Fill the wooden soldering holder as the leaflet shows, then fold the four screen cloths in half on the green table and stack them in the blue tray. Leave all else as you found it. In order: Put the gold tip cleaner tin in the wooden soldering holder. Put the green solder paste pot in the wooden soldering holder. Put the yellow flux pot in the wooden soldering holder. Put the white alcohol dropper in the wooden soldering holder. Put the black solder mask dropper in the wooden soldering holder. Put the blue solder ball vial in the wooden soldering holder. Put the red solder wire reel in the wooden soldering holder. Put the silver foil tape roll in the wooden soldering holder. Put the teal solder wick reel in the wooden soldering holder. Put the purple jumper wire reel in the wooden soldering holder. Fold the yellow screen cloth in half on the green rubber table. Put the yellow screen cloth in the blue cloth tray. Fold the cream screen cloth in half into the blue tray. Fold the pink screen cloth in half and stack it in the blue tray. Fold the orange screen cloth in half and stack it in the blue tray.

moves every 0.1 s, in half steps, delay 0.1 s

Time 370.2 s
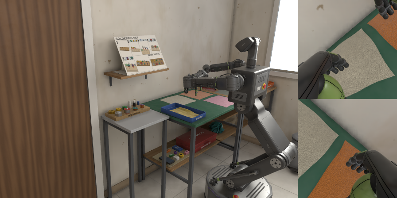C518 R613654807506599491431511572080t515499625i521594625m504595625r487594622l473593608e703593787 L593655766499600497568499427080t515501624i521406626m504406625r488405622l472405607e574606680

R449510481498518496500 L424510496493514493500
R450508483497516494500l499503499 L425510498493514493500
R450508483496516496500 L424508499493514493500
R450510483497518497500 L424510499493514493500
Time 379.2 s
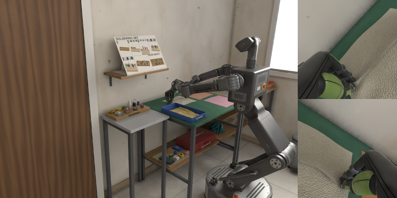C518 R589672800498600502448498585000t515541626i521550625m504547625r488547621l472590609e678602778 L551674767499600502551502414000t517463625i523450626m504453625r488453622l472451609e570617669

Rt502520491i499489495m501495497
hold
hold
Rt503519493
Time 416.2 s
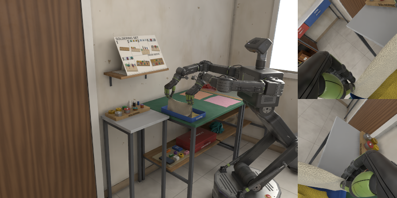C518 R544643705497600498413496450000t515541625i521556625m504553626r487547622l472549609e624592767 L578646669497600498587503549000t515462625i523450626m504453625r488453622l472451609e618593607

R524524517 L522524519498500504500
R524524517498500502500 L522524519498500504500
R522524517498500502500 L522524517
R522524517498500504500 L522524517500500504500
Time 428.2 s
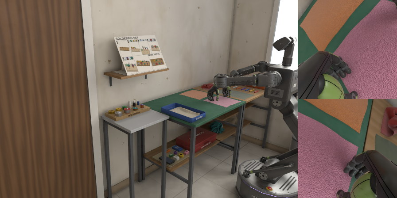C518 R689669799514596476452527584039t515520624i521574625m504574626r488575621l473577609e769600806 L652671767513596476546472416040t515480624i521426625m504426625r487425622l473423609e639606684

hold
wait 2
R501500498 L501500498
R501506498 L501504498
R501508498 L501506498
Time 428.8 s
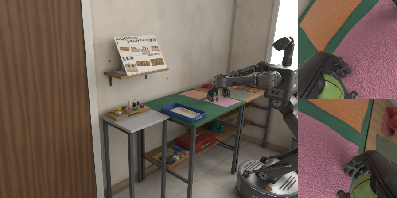C518 R689670799514596476452527584040t515520624i521574625m504574626r488575621l473577609e769601805 L652672767513596476546473416040t515480624i521425625m504426625r487425622l473423609e639607684

R503504500 L501504498
R504502498i500501500 L501504498
R503504497
Rm500501499 Lm500499500
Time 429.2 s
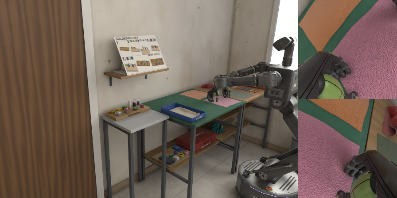C518 R689671799513596477452527584039t515520624i521573625m504574625r488575621l473577609e769601805 L652673767513596477546473415039t515480624i521426625m504426625r487425622l473423609e639607684

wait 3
R504502498i501502501m500500501
hold
Li499498501
R501502498
hold
R503502497i500503500 L502502494
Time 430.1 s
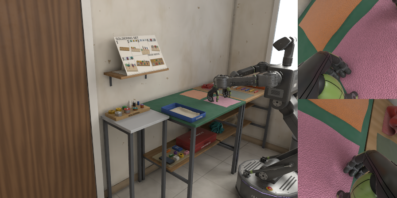C518 R689670799513596477452527584039t515520624i521573625m504574625r488575621l473577609e769601805 L653673768513596477546473415039t515480624i520427626m504426625r487425622l473423609e639607684

R505502494 L505502491i500497500
R508502491 L506502490497500500500
R511500488 L509502487i501499500
R513500485 L513502485
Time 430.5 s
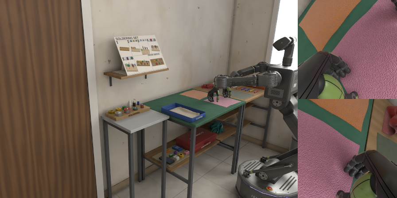C518 R690670798513596477452527584042t515520624i521578625m504575626r488575621l473577609e770601806 L653672766513596477546473415042t515480624i521422626m504425625r487425622l473423609e639607683

R514500483 L514502483i501503500
R513500485i499497500 L514500483
R513500485i499496500 L513500485i500504500
R512498486i499495500 L511498488i500504499
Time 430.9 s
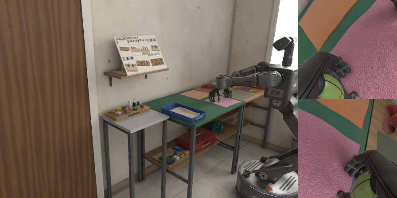C518 R692670794513596477452527584041t515520624i521577626m504575626r488575621l473577609e771601806 L656672763513596476546473416041t515481624i521424626m504425625r487425622l473423609e638607681

R509498492 L509498489
R505498494 Li500502500
Ri501500500 L503498497i500500501
Li500499500
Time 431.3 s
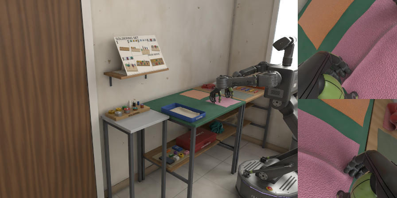C518 R693670794514596476452527584040t515520624i521574626m504575626r488575621l473577609e772601806 L656672762513596476546472416040t515481624i521427626m504425625r487425622l473423609e638607680

hold
hold
R503498500503500503500t500504500i500494500m500494500r500495500l500495500 L501500498504500501500t500496500i500504500m500505500r500506500l500506500
R503500500508500507500 L503502500509500505500
R502502501512500508500t500504500i500494500m500494500r500495500l500495500 L503502500512500508500t500496500i500504500m500505500r500506500l500505500
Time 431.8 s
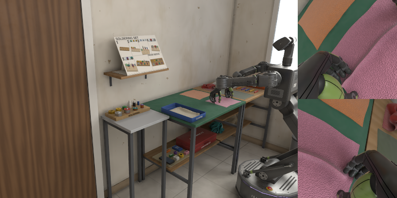C518 R693670794512597479452524584033t515522624i521570626m504570626r488572621l473573609e772601806 L656673763512597479546476415034t515478624i521429625m504429625r487429622l472428609e638608679

R500504500512498508500t500504500i500494500m500494500r500495500l500495500 L500502500515498508500t500497500i500504500m500505500r500506500l500505500
R500502500512498508500i500494500m500494500r500495500l500495500 L500502500515498508500t500497500i500504500m500505500r500506500l500505500
R503502500515498508500t500504500i500494500m500494500r500495500l500495500 L503502500515500508500t500497500i500504500m500505500r500506500l500505500
R503502500515500508500t500504500i500493499m500494499r500495500l500495500 L502502501515500508500t500496500i500504500m500505500r500506500l500505500
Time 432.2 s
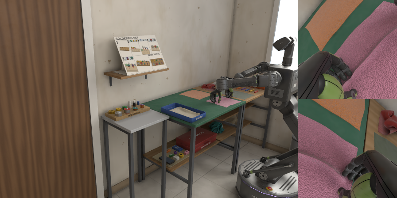C518 R693671795506599489450513585022t515526624i521563626m504563626r488566621l472567609e773601807 L656674763506599489548488413025t515474624i521434625m504435625r487437622l472434609e637610676

R501502498513500509500t500504500i500493499m500494499r500495500l500495500 L500502500512498508500t500496500i500504500m500505500r500506500l500505500
R500502500512498508500t500504500i500494500m500495500r500495500l500495500 L502500501512500508500t500496500i500504500m500505500r500506500l500505500
R500500503509498505500t500504500i500495500m500496500r500495500l500495500 L502500501510500506500t500496500i500504500m500505500r500506500l500505500
R500500503509498505500t500505500i499494500m500495500r500495500l500495500 L502500501509500505500t500496500i500504500m500505500r500506500l500505500
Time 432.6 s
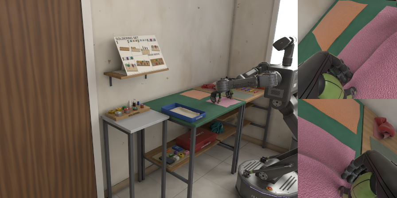C518 R692672795501600497449503586012t515529625i522556626m504556625r488559622l472560609e773602807 L656674764501600498549498413014t515470624i521439625m504442625r487444622l472440609e637612673

R500502503509500505500t500507500i499494500m500495500r500495500l500495500 L500500503507498504500t500496500i500504500m500505500r500506499l500505500
R502502504t500508499i500493499m500495500r500495500l500495500 L500498503506500502500t500496500i500504500m500505500r500506499l500505500
R503502505t500509499i500493498m500495500r500495500l500495500 L499498504t500495500i500505500m500505500r500505500l501505500
R502500504502500501500t500507500m500495500r500495500l500495500 L499500504502500501500t500495500i500505500m500506500l501505500
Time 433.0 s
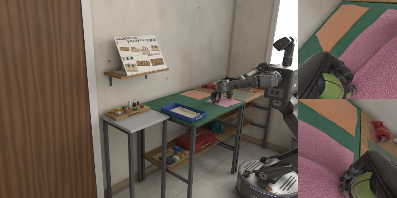C518 R692672796499600501449498586000t515535625i521549625m504550625r488553622l472554609e773603807 L655674765499600502549502413005t515466625i521444625m504448626r487452622l472447609e637613673

R500498503r500495500l501495500 Lt500494500i500505500m500506500l500504500
Rt500508500r500496500 Lt500496500i500506500
Rt500510499 Lt500498499i500506499
Ri500501500 Lt500494499i499505499
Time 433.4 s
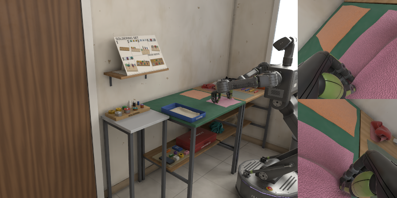C518 R692672796498600502449498586000t515538626i521549625m504547625r488548622l473549609e773603807 L655674765499600503549503413002t515466626i522448626m503451627r487453622l472451609e637613673

Rt501512496i499496499m500498499 Lt501486496i499505498m501505497
Rt501519493i499490496m501496498 Lt501480494i499507497m501506497
Rt502523491i499487495m501495497 Lt502476492i499510496m501507496
hold
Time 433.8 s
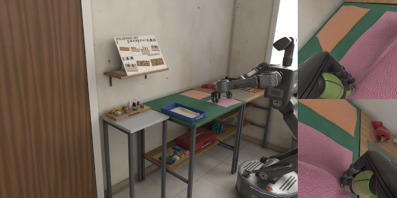C518 R692672797498600502449498586000t515543625i523550625m504547625r488547622l473549609e773603807 L655674766499600503549503413000t515465626i521451625m504451627r487453622l472451609e637613673

Rt502520492i497488495
hold
Lt502476491
hold
Rt502516494i498492497m500498498r499502500l499502501 L500500497
R501494498t501499499i500506501m499512502r500508500l497512502 L500496497
R501492498t501482500i501519501m499523501r499524501l498524501 L501492498
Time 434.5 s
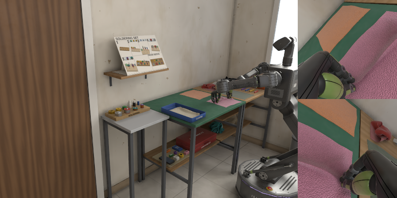C518 R692672797498600502449498586000t514543625i521550625m504548625r487548622l472551610e773603807 L655674766499600503549503413000t515464626i521450625m504451627r487453622l472451609e637613673

R501488498t502479500i500526500m500523501r499526500l501525499 L503486497
R503486500t501478500m501512499r501518499l502516498 L501482498
R503486500m501509499r501508499l502508499 L501482498
R501488498498500499500 L503482500
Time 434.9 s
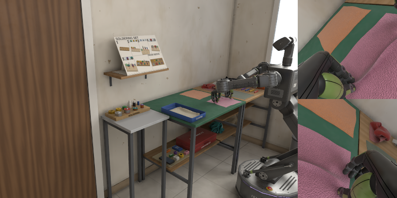C518 R692670797498600502449497586037t515521625i521575626m504571626r487575621l472577609e773601807 L655671765499600503549503413000t515464626i521450625m504451627r487453622l472451609e637611673

R500488500497500497500 L503482500
R500488503494500498500r500501500 L501482498
R500488503493500496500 L501482498
R500488503494502495500 L501482498
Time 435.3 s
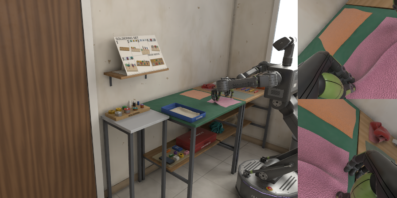C518 R692668797500600499449501586044t515517625i521576626m504576625r487577621l473579610e773600807 L655668765499600503549503413000t515464626i521450625m504451627r487453622l472451609e637610672

R502488501495502496500 L501482498
R502490501494500498500 L501484498
R502492501 L503488500
R502494501498500499500 L503492500
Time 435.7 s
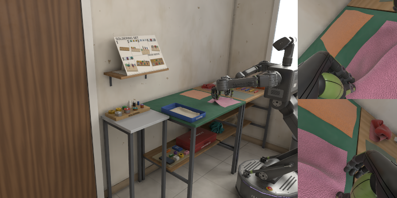C518 R692666797503600494449506586044t515517625i521576626m504576625r487577621l473579610e773599807 L655665765499600503549503413000t515464626i521450625m504451627r487453622l472451609e636609672

hold
hold
hold
R501500496502500501500t500495500i500505500m500505500r500505500l500505500
R502502491503498503500 L503498500500502500500
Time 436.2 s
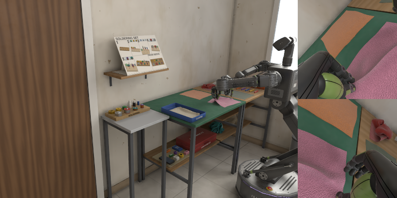C518 R692666797503600495449506586047t515516625i521578626m504578625r487578621l472581610e773599807 L655664765499600503549503413000t515464626i521450625m504451627r487453622l472451609e636608672

R505504488506498502500 L503498500500504500500
R503506487507498504500 L502496501500504500500
R503508484506496505500 L500496500500504500500
R503508487506496505500 L503498500500506500500
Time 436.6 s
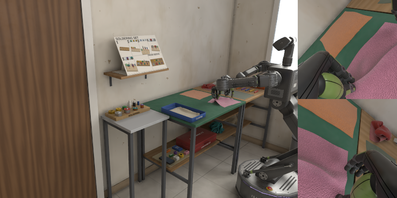C518 R692667795501600499448502585054t515512625i521581626m504581625r487582621l472584610e773600807 L655664766499600503547503412000t515464626i521450625m504451627r487453622l472451609e636608672

R505508491
R502510494 L503498500498504499500
R501512498 L503498500498506499500
R501512498
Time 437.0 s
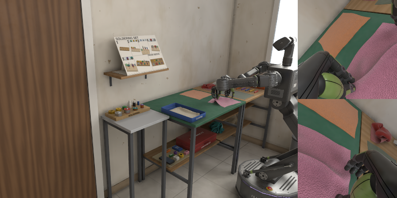C518 R692670794500600501447499584054t515512625i521581626m504581625r487582621l472584610e773601807 L656664766500600502544502410000t515464626i521450625m504451627r487453622l472451609e636608672

R501508498 L501498498500502500500
R501504498 L503498500500502500500
hold
hold
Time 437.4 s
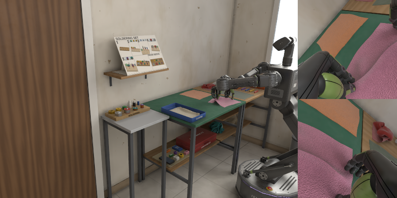C518 R692671794499600501447499584054t515512625i521581626m504581625r487582621l472584610e772602806 L656664766500600502542502409000t515464626i521450625m504451627r487453622l472451609e636608672

hold
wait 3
R503500500
R503506500
R503508500
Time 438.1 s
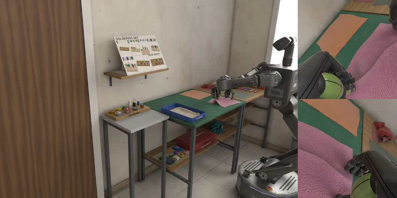C518 R692672794499600501447499585054t515512625i521581626m504581625r487582621l472584610e772603806 L656664766500600502542502409000t515464626i521450625m504451627r487453622l472451609e636608672

R501506498
R501506498 L500498500
L500498500
R501504498t500501500
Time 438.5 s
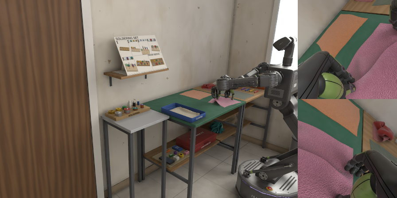C518 R692672794499600501447499585054t515512625i521581626m504581625r487582621l472584610e772603806 L656664766500600502542502409000t515464626i521450625m504451627r487453622l472451609e636608672

Rm500501500
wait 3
Ri500501499
Rt501502499
hold
R503502500m500501501
Rt501506501i500495501m500496501r500495500l500497500
Rt500506501
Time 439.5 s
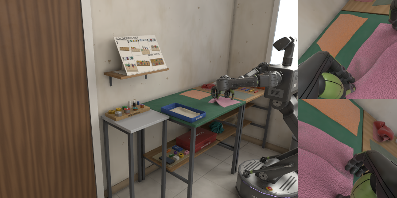C518 R692672794499600501447499585052t515514624i521581625m504580625r487581621l472583610e772603806 L656664766500600502542502409000t515464626i521450625m504451627r487453622l472451609e636608672

R500502500i500495500m500495500r500495500l500497500
Rt500505500i500495500m500494500r500495500l500497500
R500504500i500495500r500495500
R502502501t500501500i500495500m500494500r500495500l500497500
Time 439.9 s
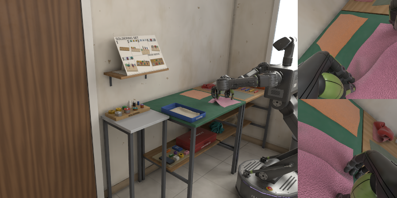C518 R692672794499600501447499585045t515515625i521574625m504576626r487573621l472579610e772603806 L656664766500600502542502409000t515464626i521450625m504451627r487453622l472451609e636608672

R502502501i500495500m500494500r500495500l500497500
Ri500495500m500494500r500495500l500497500
R501504498i500495500m500494499r500495500l500497500
R501504498i500495500m500497499r500495500l500497500
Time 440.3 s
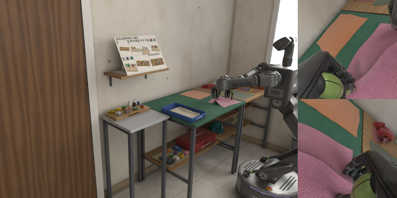C518 R691672795499600501447499585040t514514625i521566625m504572626r487566621l472575610e772603806 L656664766500600502542502409000t515464626i521450625m504451627r487453622l472451609e636608672

R501502498i500495500m500499499r500495500l500496500
R502502501i500495500r500495500l500496500
R500502503i500494500r500495500l500496500
Ri500494500r500495500l500495500
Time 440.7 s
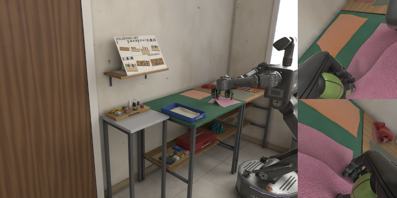C518 R691672795499600501447499585039t514514625i521563626m504572625r487561621l472570610e772603806 L656664766500600502542502409000t515464626i521450625m504451627r487453622l472451609e636608672

R501502498i500493499r500495500l500495500
Ri500492499r500495500l500494500
Ri500492499r500495500l500494499
R503502497t501507499i500496499r500503500
